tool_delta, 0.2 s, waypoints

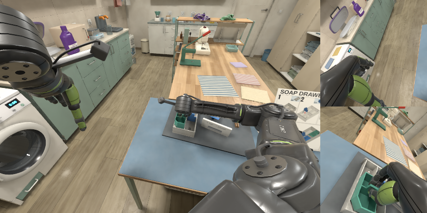R 116 514 515, 0 99 12, 35 -11 93, 2, tips 16 41 122, 20 57 125, 4 59 125, -12 54 122, -28 55 109. L -220 242 254, 0 100 0, 55 0 -83, 96, tips 15 12 123, 21 -106 124, 4 -106 125, -13 -107 122, -28 -104 102. Base. Camera 628, 0 66 75, 100 0 0

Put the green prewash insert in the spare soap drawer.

R500499506501500499498t501509497i500492497m500497499r500500500l500500500 L500501500500500500500 B500500500
